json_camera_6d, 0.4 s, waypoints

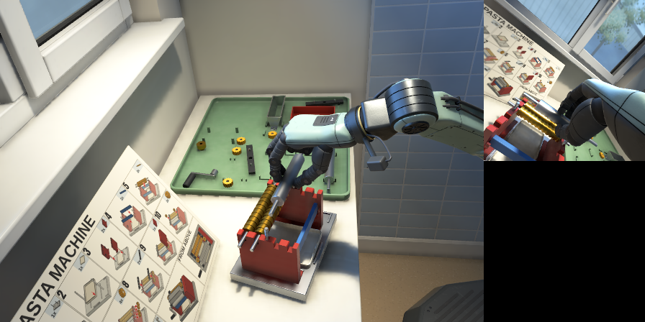R 93 29 841, -24 69 68, -89 -44 13, 19, tips 20 37 148, 31 75 150, 8 75 150, -13 51 68. Base. Camera 720, -11 -80 -59
{"arm": {"position": [0.093, 0.029, 0.841], "rotation": [-0.386, 0.579, -0.718, -0.890, -0.438, 0.125], "gripper": 0.019, "thumb": [0.020, 0.037, 0.148], "index": [0.031, 0.075, 0.150], "middle": [0.008, 0.075, 0.150], "ring": [-0.013, 0.051, 0.068]}, "base": [0.000, 0.000, 0.000]}

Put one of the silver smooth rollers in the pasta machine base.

{"arm": {"position": [0.097, 0.081, 0.839], "rotation": [-0.408, 0.566, -0.717, -0.867, -0.485, 0.110], "gripper": 0.004, "thumb": [0.022, 0.059, 0.140], "index": [0.029, 0.064, 0.146], "middle": [0.007, 0.065, 0.145], "ring": [-0.013, 0.051, 0.068]}, "base": [0.000, 0.000, 0.000]}
